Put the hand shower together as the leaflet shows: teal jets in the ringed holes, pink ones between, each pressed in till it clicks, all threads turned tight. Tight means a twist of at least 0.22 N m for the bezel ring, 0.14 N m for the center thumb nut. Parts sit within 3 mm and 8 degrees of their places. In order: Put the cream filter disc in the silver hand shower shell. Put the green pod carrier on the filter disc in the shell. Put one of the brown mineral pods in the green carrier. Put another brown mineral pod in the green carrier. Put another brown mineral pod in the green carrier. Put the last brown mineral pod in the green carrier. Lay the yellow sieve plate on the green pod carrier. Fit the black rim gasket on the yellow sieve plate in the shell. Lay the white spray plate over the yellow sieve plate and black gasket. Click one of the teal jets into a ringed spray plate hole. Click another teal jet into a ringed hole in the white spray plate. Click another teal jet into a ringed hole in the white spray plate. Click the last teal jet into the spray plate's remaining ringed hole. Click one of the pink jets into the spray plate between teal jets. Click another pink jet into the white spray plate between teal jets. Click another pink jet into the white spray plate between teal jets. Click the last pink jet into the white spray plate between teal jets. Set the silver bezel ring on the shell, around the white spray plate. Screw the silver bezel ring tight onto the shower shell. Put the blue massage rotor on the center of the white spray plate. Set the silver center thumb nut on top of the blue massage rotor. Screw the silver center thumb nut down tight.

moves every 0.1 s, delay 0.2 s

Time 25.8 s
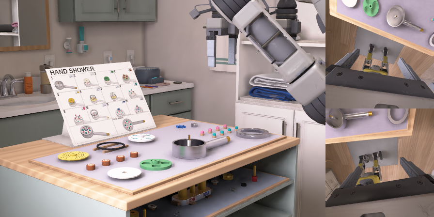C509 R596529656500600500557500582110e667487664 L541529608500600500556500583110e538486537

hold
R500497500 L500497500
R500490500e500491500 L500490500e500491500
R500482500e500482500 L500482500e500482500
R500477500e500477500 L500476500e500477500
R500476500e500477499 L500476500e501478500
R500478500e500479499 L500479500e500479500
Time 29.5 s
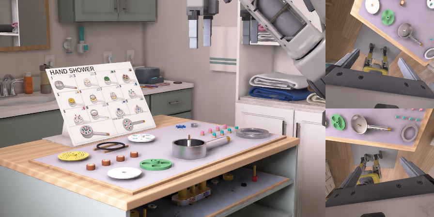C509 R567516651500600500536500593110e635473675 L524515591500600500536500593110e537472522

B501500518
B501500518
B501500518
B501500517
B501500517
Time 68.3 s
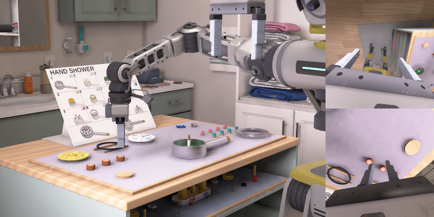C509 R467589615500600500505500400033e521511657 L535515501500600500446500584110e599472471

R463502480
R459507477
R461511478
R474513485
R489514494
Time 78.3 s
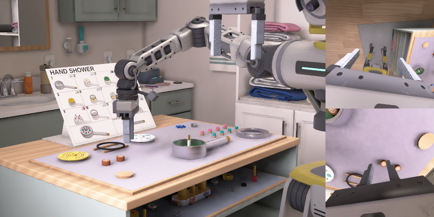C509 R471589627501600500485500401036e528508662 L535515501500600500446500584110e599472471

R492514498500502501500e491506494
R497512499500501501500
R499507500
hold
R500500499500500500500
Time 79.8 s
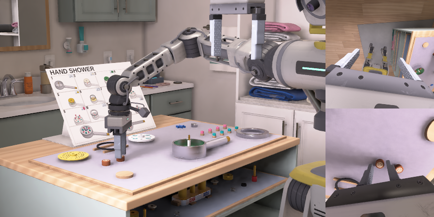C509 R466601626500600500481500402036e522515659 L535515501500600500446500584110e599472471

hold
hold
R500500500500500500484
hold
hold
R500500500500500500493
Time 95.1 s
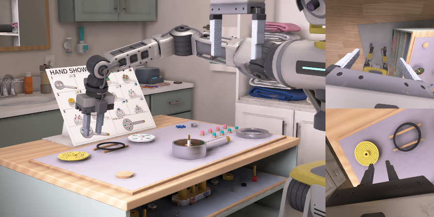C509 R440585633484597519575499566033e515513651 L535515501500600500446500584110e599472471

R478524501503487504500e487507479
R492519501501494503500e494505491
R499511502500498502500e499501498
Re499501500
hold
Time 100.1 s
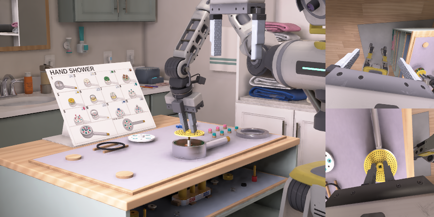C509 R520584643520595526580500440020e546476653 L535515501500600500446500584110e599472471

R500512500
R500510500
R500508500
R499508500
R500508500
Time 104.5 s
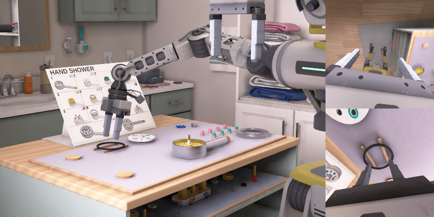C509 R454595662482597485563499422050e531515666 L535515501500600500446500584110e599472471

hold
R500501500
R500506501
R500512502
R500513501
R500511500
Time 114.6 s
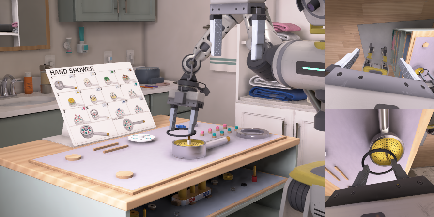C509 R515586643485597479582500443062e569478662 L535515501500600500446500584110e599472471

R502508499
R501503500
R500500500
hold
hold
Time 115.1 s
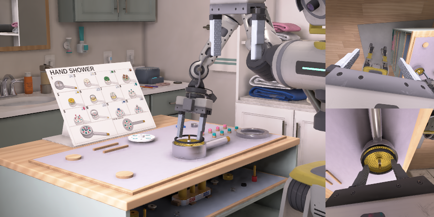C509 R519590641486597478584500446062e568478662 L535515501500600500446500584110e599472471

hold
R499503499500499500500
R499506498
R499507499
R500507500
R500507500
R500507500
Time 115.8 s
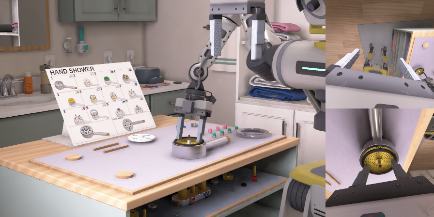C509 R519592641486597478585500447062e566479663 L535515501500600500446500584110e599472471

hold
hold
hold
hold
R500500500500500499490
R500500500500500499490
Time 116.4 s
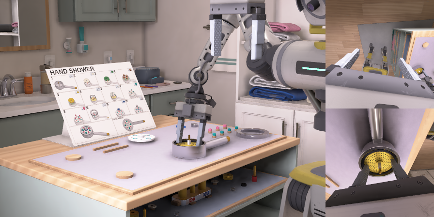C509 R519595641486597478585501447062e563480663 L535515501500600500446500584110e599472471

hold
R500500500500500500503
hold
hold
R500493500
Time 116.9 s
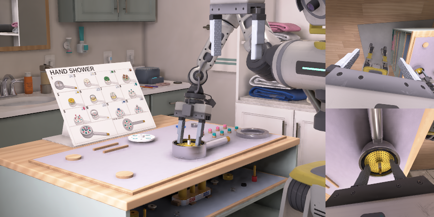C509 R519595641487597478585500447055e563480663 L535515501500600500446500584110e599472471

R499485501500500500496
R494477508502500499500
R487474517504500498497
R477481529504500497500
R468492538504500497497
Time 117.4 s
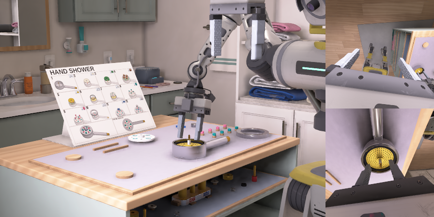C509 R518589642487597480585500447051e568478662 L535515501500600500446500584110e599472471

R464499543504500497500
R464500544504500498500
R464501543504500498500
R464502543504500498494
R464505543504500498500
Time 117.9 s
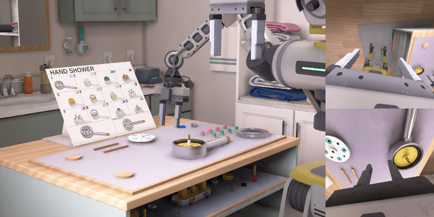C509 R502584662492599487585500447045e562484665 L535515501500600500446500584110e599472471

R465508543505500498495
R468515540506500497500
R473520534507500496500
R484521522506500497500
R494519509504500499500
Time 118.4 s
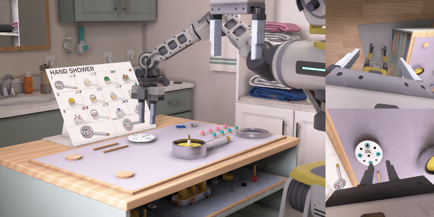C509 R483588684497600494585499447034e545499669 L535515501500600500446500584110e599472471

R499511502502500500500
hold
hold
R501503501
R502507501
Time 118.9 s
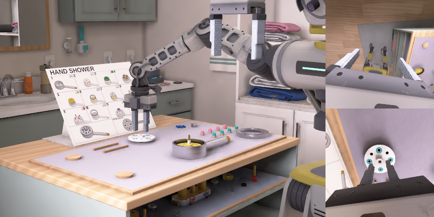C509 R478595690500600500584500446034e539507668 L535515501500600500446500584110e599472471

R501509501
R501509501
R501508500
R500507500
hold
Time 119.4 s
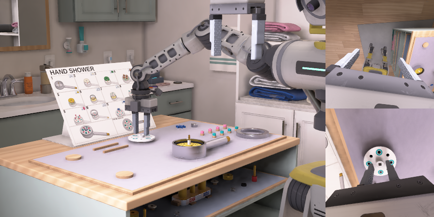C509 R479598691500600500584500446034e538508668 L535515501500600500446500584110e599472471

R500501500
hold
R500500500501500500476
hold
R500500500500500500500
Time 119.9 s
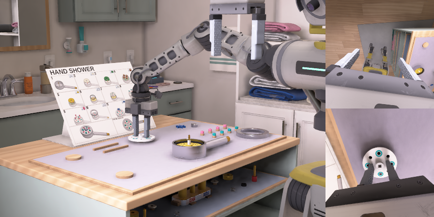C509 R479600690500600500584500447034e537509668 L535515501500600500446500584110e599472471

hold
hold
hold
R500492500
R501484498
R507473492
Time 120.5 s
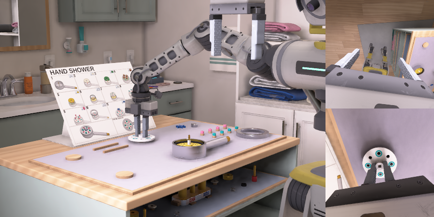C509 R479600690500600500585500447021e537509668 L535515501500600500446500584110e599472471

R514466483
R522468474
R528476466
R531485461
R533491459499501500500
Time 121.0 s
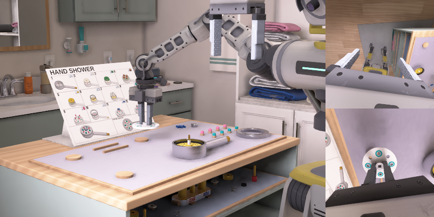C509 R485587684500600501585501447021e545496667 L535515501500600500446500584110e599472471

R534496458e521476490
R534499458e518479489
R533501458
R533501459
R532501461
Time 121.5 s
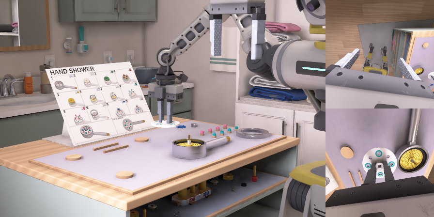C509 R502582662499600501584501446021e557480661 L535515501500600500446500584110e599472471

R530503464e506487489
R521505474e504495496
R512505485e501501501
R505504494e500502502
hold
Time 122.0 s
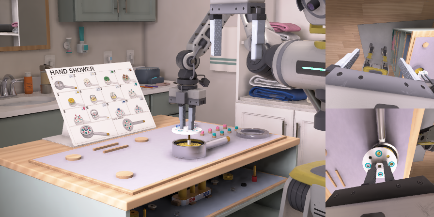C509 R518583643499600500584501446021e561472655 L535515501500600500446500584110e599472471

R500500500
hold
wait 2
R499500501
hold
hold
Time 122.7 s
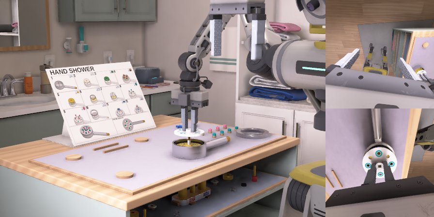C509 R520584642500600500584500446021e561472655 L535515501500600500446500584110e599472471

hold
R500504500500501499500
R501509499
R500512499
R500513500
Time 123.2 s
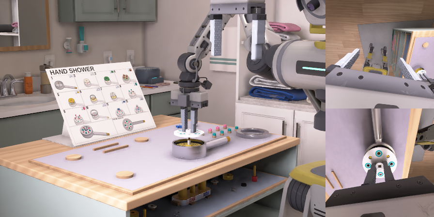C509 R519585642500600500584500445021e561472656 L535515501500600500446500584110e599472471

R500511501
R501510500
R500509500
R500508500
R500505500
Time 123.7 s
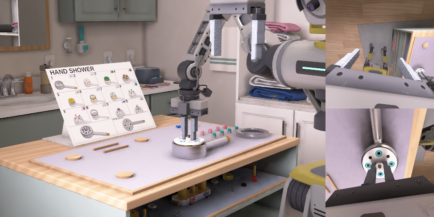C509 R520592642500600500584500445021e554475656 L535515501500600500446500584110e599472471

hold
hold
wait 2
R500500500500500500510
R500500500500500500506
hold
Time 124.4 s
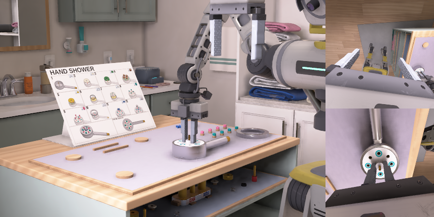C509 R519593642500600500584500445021e552476656 L535515501500600500446500584110e599472471

hold
hold
hold
R500494501
R502487504
R508486517
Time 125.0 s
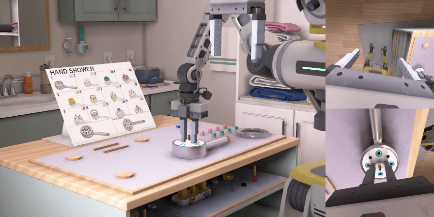C509 R519593642500600500584500445027e552476656 L535515501500600500446500584110e599472471

R514488532
R518493542
R521498547
R523500549e529506506
R523501548e508496496
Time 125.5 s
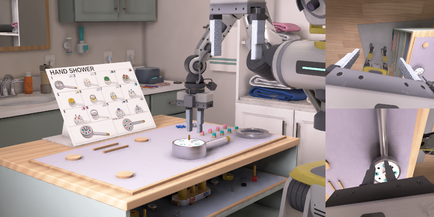C509 R526587656500600500584500445027e566474658 L535515501500600500446500584110e599472471

R522501548e497494495
R521501550e505503503
R521502550e516513511
R522505548501500500497
R521510544
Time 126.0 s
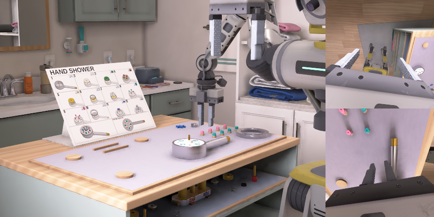C509 R537588683500600500583500445027e574475659 L535515500500600500446500584110e599472471

R518515538
R510517524
R503515509
R500509501
hold
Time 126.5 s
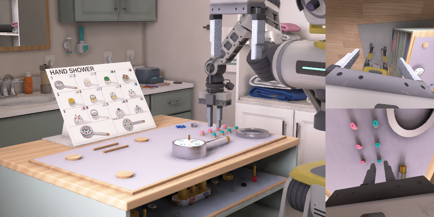C509 R546595702500600500583500445024e581486667 L535515501500600500446500584110e599472471

R500500500500500500500
hold
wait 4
R501500499
hold
hold
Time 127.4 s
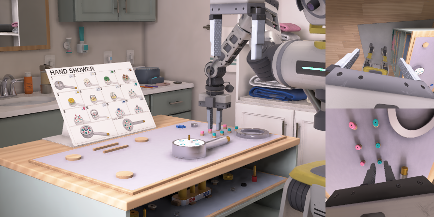C509 R546596702500600500583500445024e580487668 L535515501500600500446500584110e599472471

hold
R500503501
R500507501
R499509501
R499509500
R500508500
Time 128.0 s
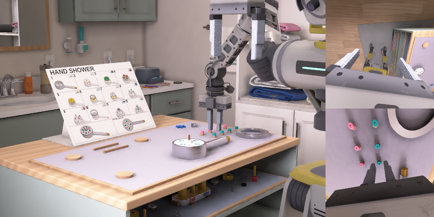C509 R546597702500600500583500445024e580488668 L535515501500600500446500584110e599472471

R500507500
R500504500
hold
hold
R500500500500499500476
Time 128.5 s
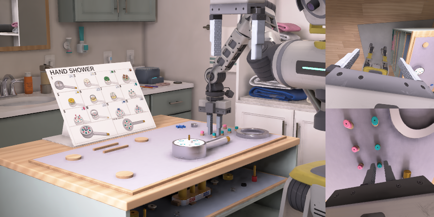C509 R546601702500600500583500445024e579490670 L535515501500600500446500584110e599472471

hold
R500500500500500500500
hold
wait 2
R500493500
R499485498
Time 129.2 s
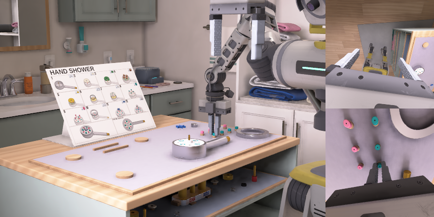C509 R546601702500600500584500445011e579490670 L535515501500600500446500584110e599472471

R494476490
R488471480
R481474469
R476482461
R473489457
